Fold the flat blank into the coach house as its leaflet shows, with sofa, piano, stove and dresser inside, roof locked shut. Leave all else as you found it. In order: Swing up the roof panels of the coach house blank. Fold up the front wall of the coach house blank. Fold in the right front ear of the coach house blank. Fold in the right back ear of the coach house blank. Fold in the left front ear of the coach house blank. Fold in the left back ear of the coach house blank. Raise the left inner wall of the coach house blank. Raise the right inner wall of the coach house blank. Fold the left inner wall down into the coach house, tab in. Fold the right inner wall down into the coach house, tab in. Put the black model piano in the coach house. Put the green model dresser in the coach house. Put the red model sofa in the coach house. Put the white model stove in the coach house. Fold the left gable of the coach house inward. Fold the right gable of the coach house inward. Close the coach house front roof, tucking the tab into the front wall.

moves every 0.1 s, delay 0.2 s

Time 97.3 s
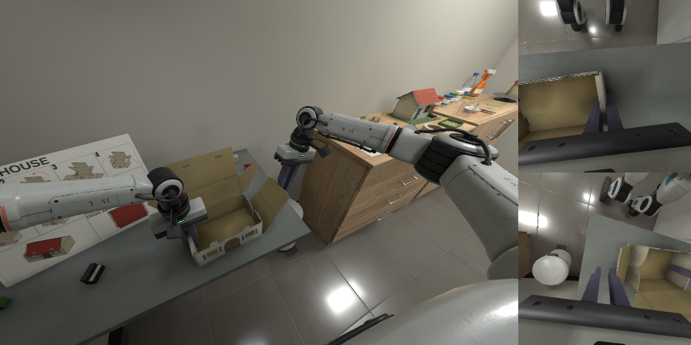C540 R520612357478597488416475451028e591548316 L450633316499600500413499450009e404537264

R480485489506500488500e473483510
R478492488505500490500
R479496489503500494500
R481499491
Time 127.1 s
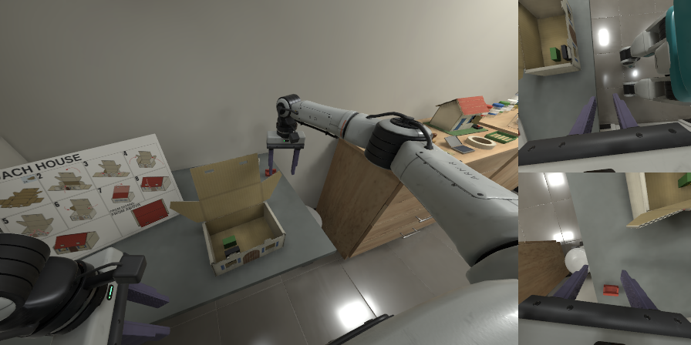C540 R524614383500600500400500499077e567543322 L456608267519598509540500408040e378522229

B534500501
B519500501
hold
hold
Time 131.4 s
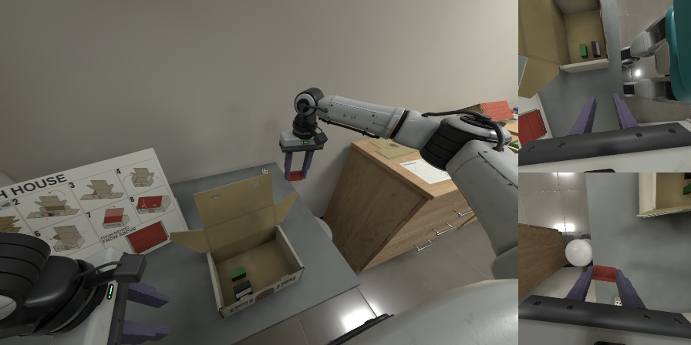C540 R535603364499600502401500484051e590540316 L456608267520598508540500408040e378522229

R512468447498494499500
R505475445498495500500
R494488445498495500500
R484501446498495499500e503497498
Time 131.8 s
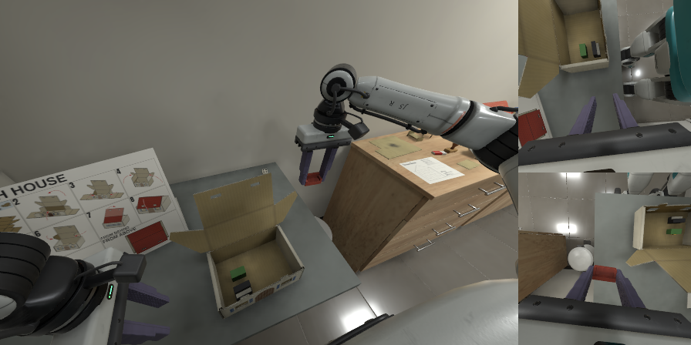C540 R541588342500600502403500475051e605536308 L456608267520598508540500408040e378522229

R473514450498495499500e492498507
R465524455498495500500
R460530459499496501500
R459532462499496501500
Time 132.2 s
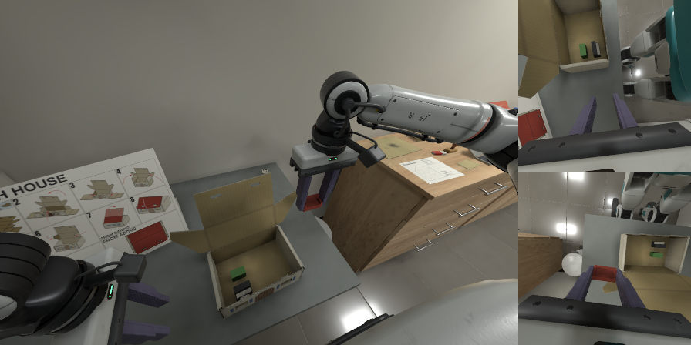C540 R533590319501600501405501468051e607534307 L456608268519598508540500408040e378522229

R460532464499496501500
R463529468499496501500e458511518
R473520477500497501500
R484512486500498501500
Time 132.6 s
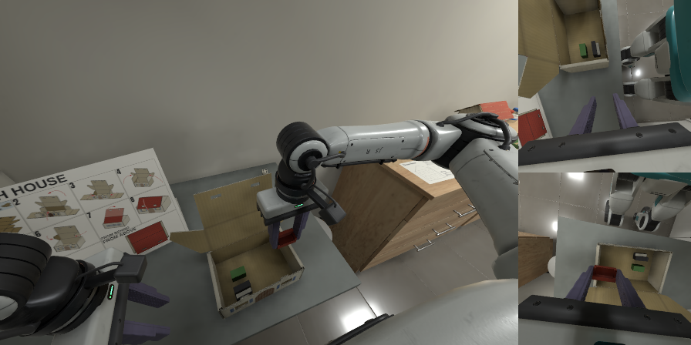C540 R514605301501600500408501461051e587540318 L456608267519598508540500408040e378522229

R492507492
R495504496
R497502498
hold
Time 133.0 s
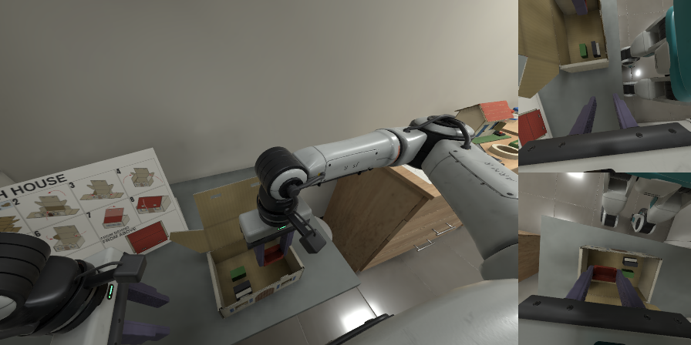C540 R509609297500600500409500460051e581541319 L456608267519598508540500408040e378522229

hold
R500509500
R500520500
R500533500
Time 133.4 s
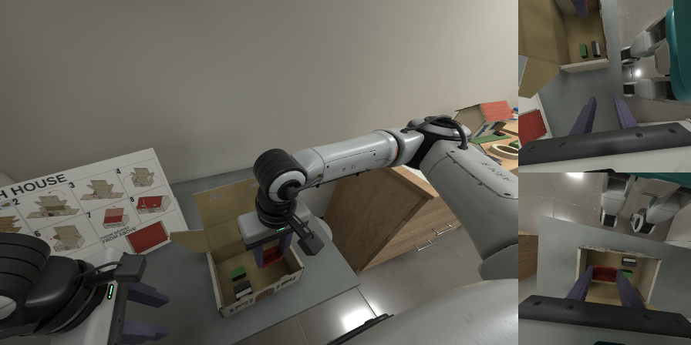C540 R509610296500600500408500460051e580542320 L456608267519598508540500408040e378522229

R500540500
R500539499
R500532500
R500522500
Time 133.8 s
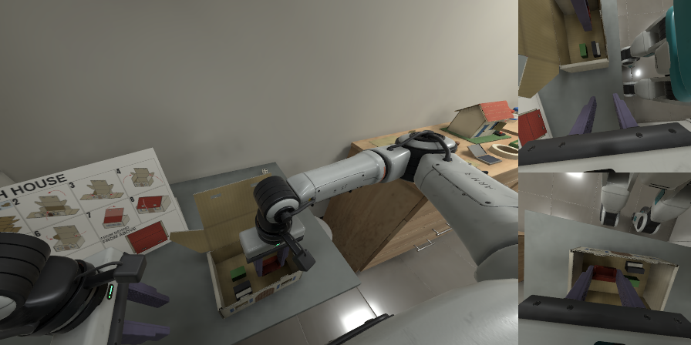C540 R509625296500600500408500460051e580549319 L456608267519598508540500408040e378522229

R500512500
R500506500
R500503500500500500512
hold
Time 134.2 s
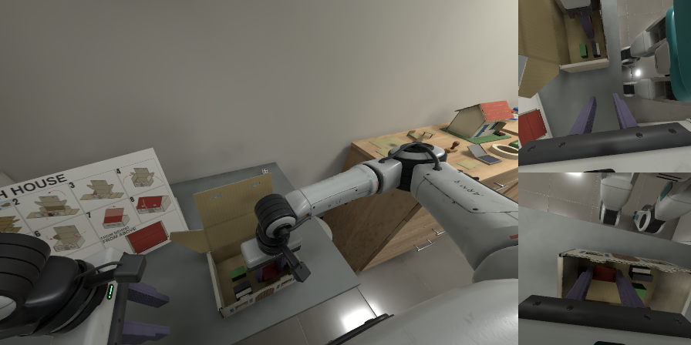C540 R509633296500600500408500460051e580555318 L456608267519598508540500408040e378522229

hold
hold
R500501500
hold
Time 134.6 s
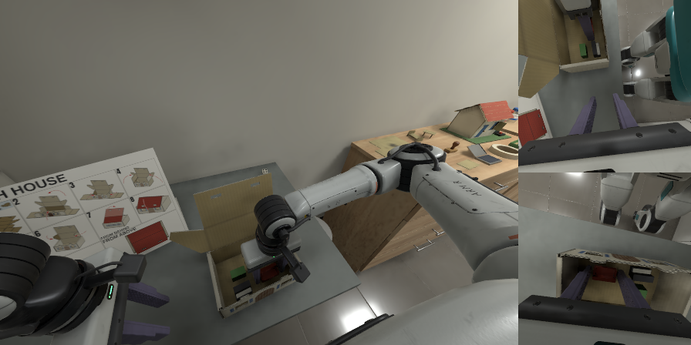C540 R509634296500600500409500460063e580555318 L456608267519598508540500408040e378522229

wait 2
R500490500
R500478500
R500462500
R501450501500501500500e501472503
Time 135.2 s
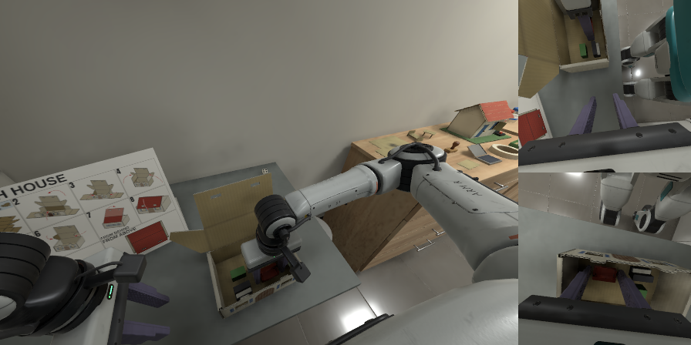C540 R509632296500600500409500460063e580554318 L456608267519598508540500408040e378522229

R506446506499506499500e508469501
R512447512498512499500e515472497
R519453523497522500500e527476491 Le500501500
R526459534496531500497
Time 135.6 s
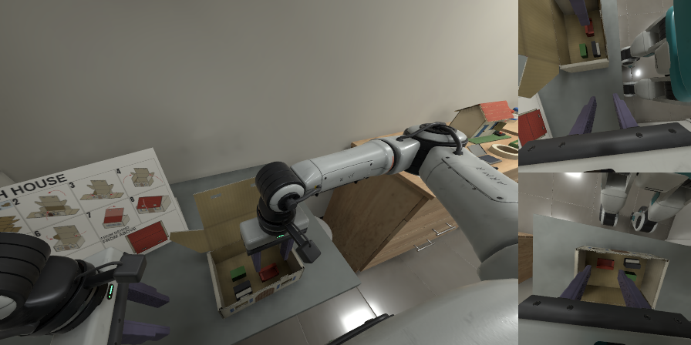C540 R510612297500600500407500463063e582544319 L456608267519598508540500408040e378522229

R529464541495536500500
R528468545495538500500
R523474548495540501500
R518480552496541501500
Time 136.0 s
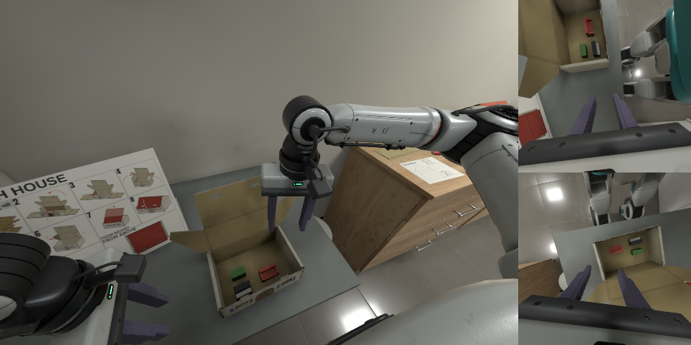C540 R520593311498600494400499506063e596535314 L456608267519598508540500408040e378522229

R510489556496542502500
R502498560497543503496e495499503
R495507562498545504500e488499507
R489513562499546505500
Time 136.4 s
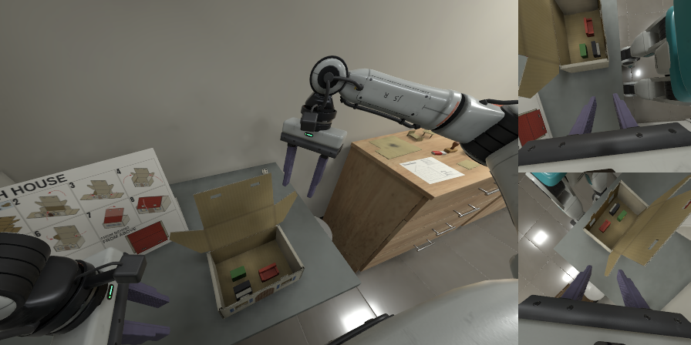C540 R528584334490599489423499564060e601534311 L456608267519598508540500408040e378522229

R485522559502548506500
R482530556504551506497
R479535555505552506500
R478538554505552506500
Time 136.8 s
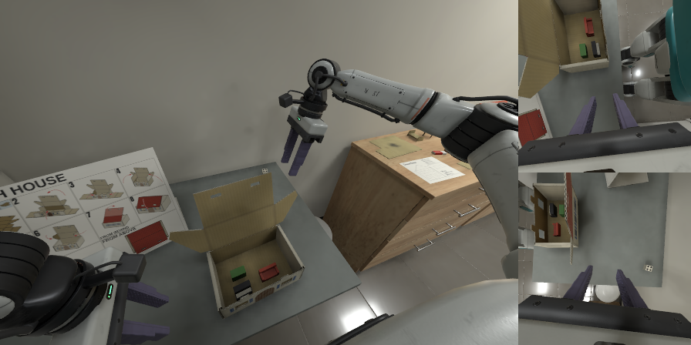C540 R524589361478598497484499599056e595535314 L456608267519598508540500408040e378522229

R479538553506553506500
R480538552506552506497
R480536549506550506500
R482533544506545506500
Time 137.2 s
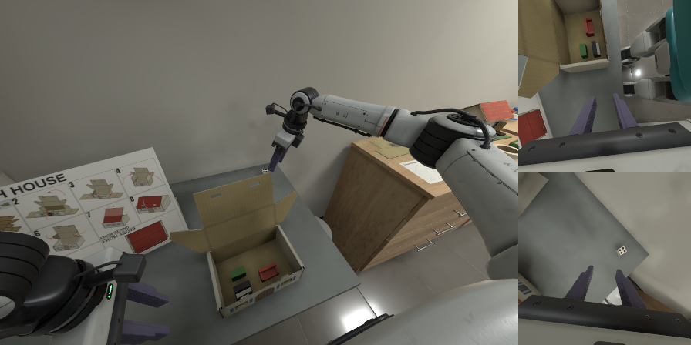C540 R515605384478595522561496579053e585541318 L456608267519598508540500408040e378522229

R487523531505532504500
R492514518503519502500
R495507511503511501500
R496505506502506500500
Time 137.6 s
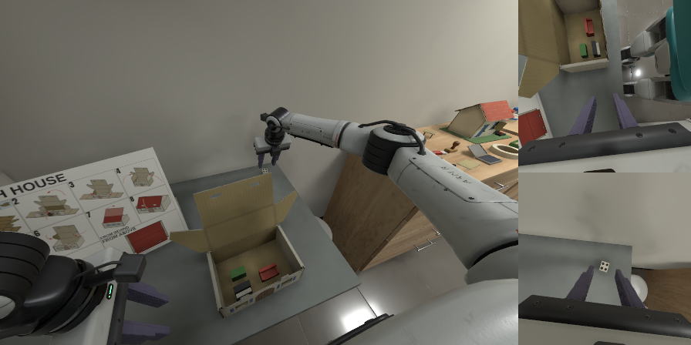C540 R509618402491592537597499526050e565547322 L456608267519598508540500408040e378522229

hold
R499501501501500500500
hold
hold
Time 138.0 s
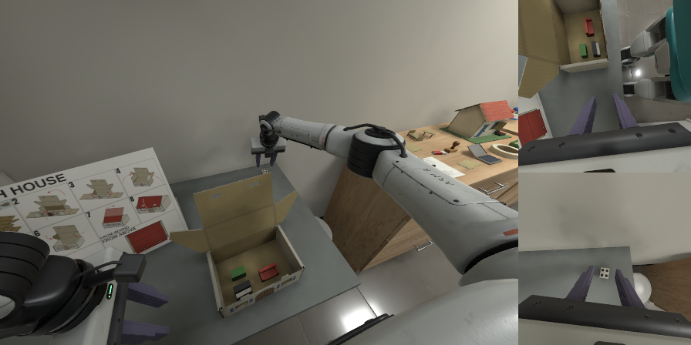C540 R507621406494592540599500514050e559548322 L456608267519598508540500408040e378522229

R500515501500502500500
R501528502500503500500
R500528501
R500521501
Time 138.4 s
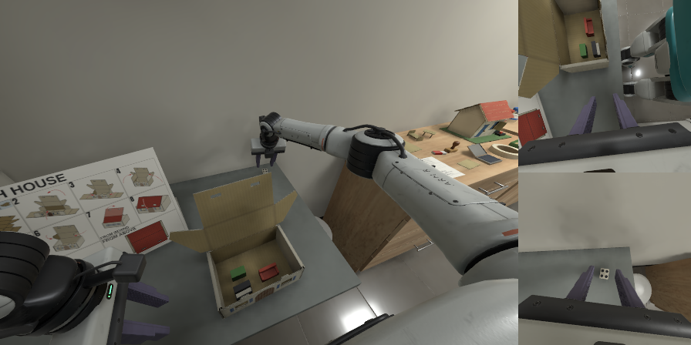C540 R507623406495591540599500513050e558550322 L456608267519598508540500408040e378522229

R500511500
R500503500
hold
R500500500500500500466
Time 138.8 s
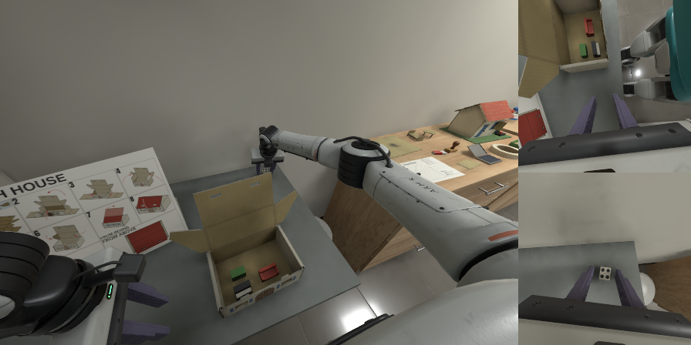C540 R507633406495591540599500512050e555555321 L456608267519598508540500408040e378522229

hold
R500501500
hold
hold
hold
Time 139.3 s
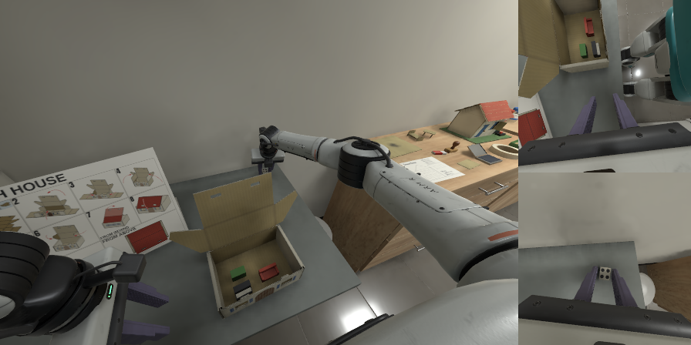C540 R507633406495591540599500512023e554555321 L456608267519598508540500408040e378522229

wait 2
R501491499 L493500508
R502482496 L485501519
R507474487500498500500e530482503 L474501531
R514472477500495500500e544479502 L465500541
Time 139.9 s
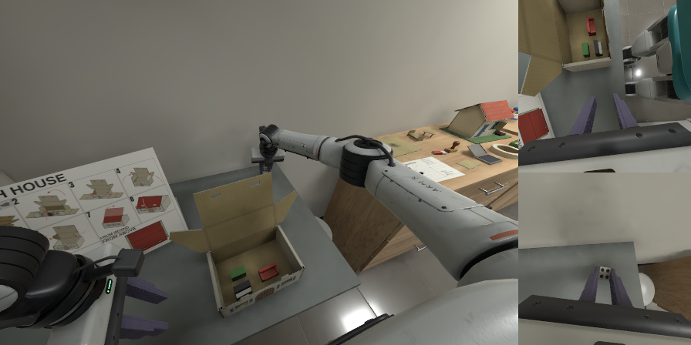C540 R507630406495591541599500512023e555554321 L454608270519598508540500408040e378522228

R521475465499493500500 L462500544
R525480456498491500500 L464500542
R527482451498490500500 L471500534
R528483449499490500500 L479499524501499501500e503498506
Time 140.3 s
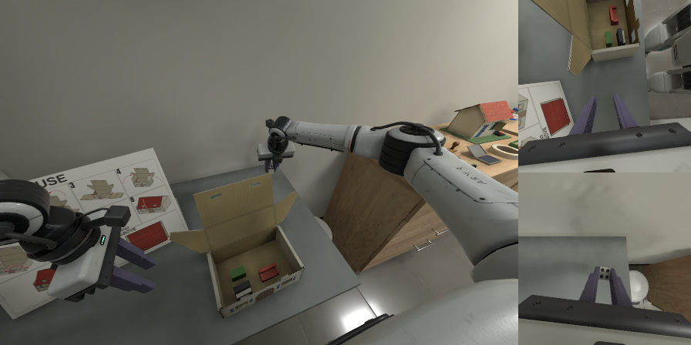C540 R516618392491591541598499522023e581545319 L436608290520598508540499408040e377526227

R528483449499490500500 L488499513
R526484452498491500500
R519488464498493500500
R511493479499496500500
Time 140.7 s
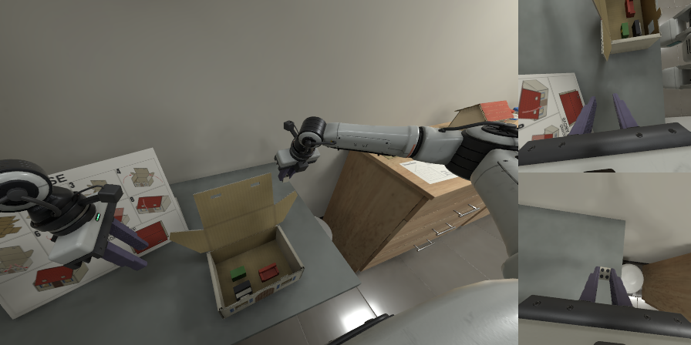C540 R527611372486591540594500535023e600542312 L430608296519598508541500409040e378525229

R506496489499498499500
R504498493499498499500
R502499496
hold
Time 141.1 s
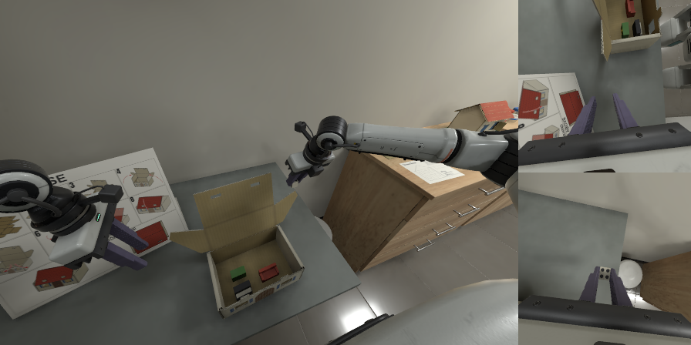C540 R532608364484591538592500540023e609541305 L431608296519598509541500409040e378525229

hold
B499500500
B493500500
B480500500
B465500500
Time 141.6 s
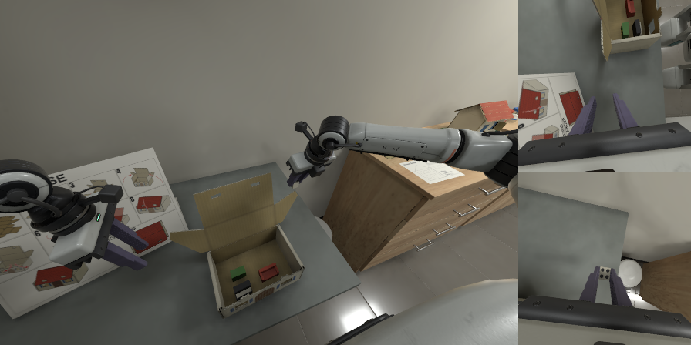C540 R532608363484591537591500541023e610541304 L431608296519598509541500409040e378525229

L501499498 B453500500
B447500500
B447500500
B452500500
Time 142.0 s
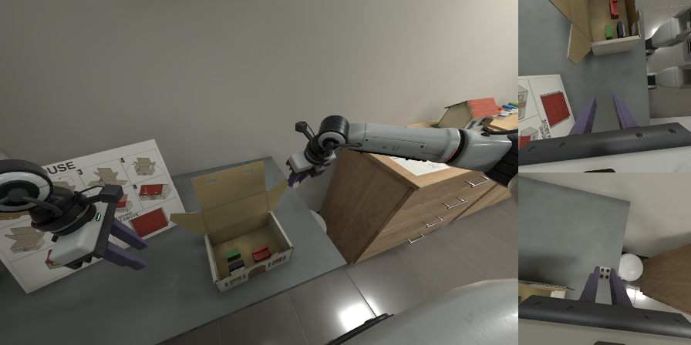C540 R532608363484591537591500541023e609541307 L431608296519598509541500409040e377525232

B462500500
B476500500
hold
hold
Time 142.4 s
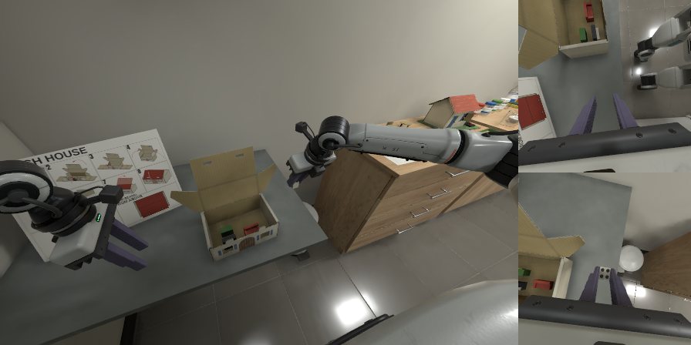C540 R532608363484591538591500541023e609541306 L430608297519598509541501409040e377525231

hold
hold
hold
hold
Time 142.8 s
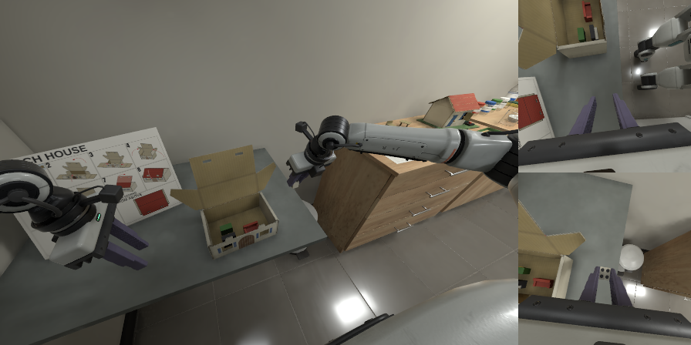C540 R532608363484591537591500541023e610541304 L431608296519598509541500409040e378525229

hold
R493498495 L506500502
R484496489 L513500505
R473494483 L519501508
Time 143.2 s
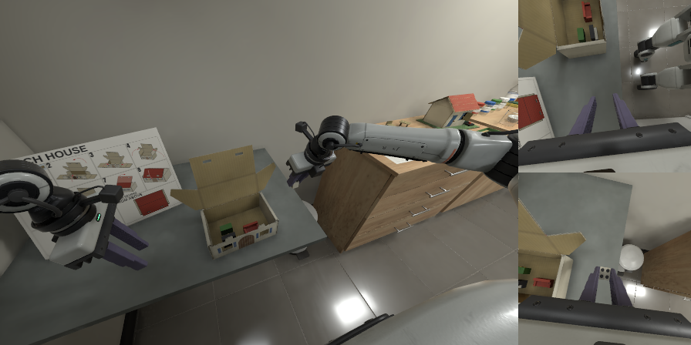C540 R532608363484591537591500541023e610541304 L431608297519598509541500409040e378525229

R463493477 L522501509
R455495475 L519499508
R451498475e462496523 L514499506
R452502480 L508500503
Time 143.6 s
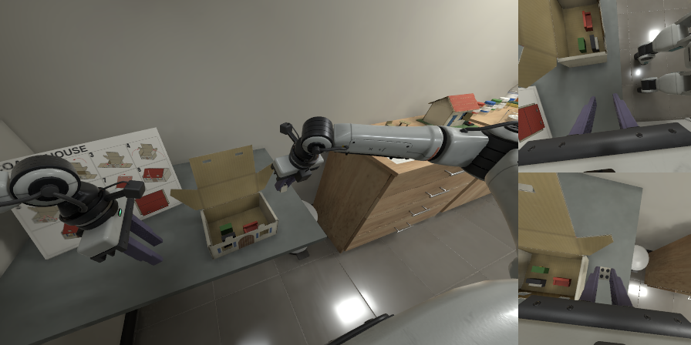C540 R518605354484591537591500541023e604540309 L439608300519598508541500409040e381525236

R456506486 L503500501
R468507492
R482505497500500501500
R490503498
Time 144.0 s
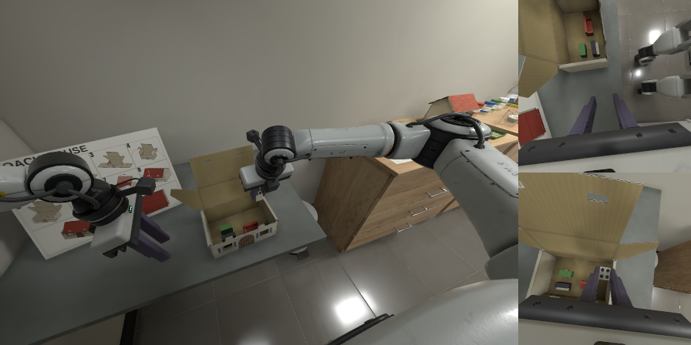C540 R498607346484592537591499541023e586540318 L442608301519598509541500409040e383524239

R494502499
R497501500
hold
hold
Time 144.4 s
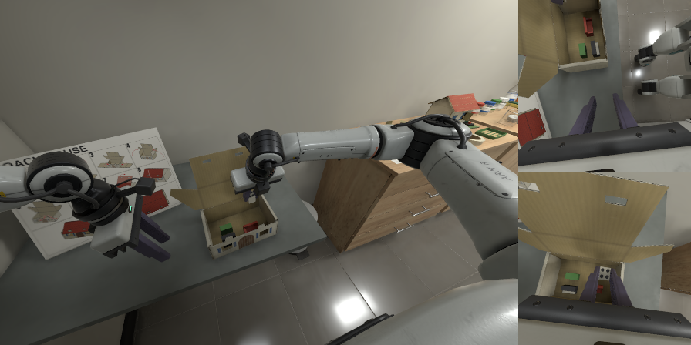C540 R494608345484591537591500540023e580541320 L442608301519598509541500409040e383524239

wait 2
L499500500
R500500501 L499500501
hold
L500500500
hold
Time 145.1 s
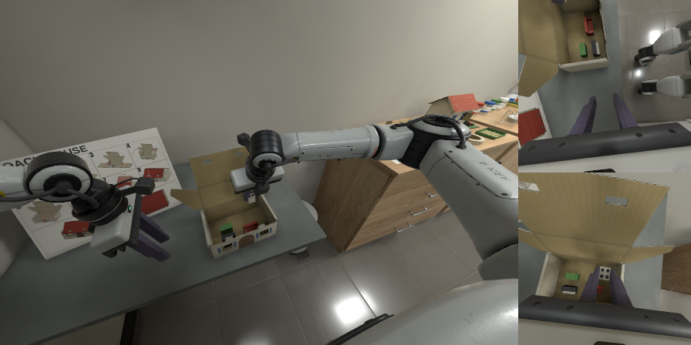C540 R494608346483591537591500540023e580542320 L442608301519598509541500409040e383524239

hold
R500510500
R500521500
R499532501
R500540501
R500539501
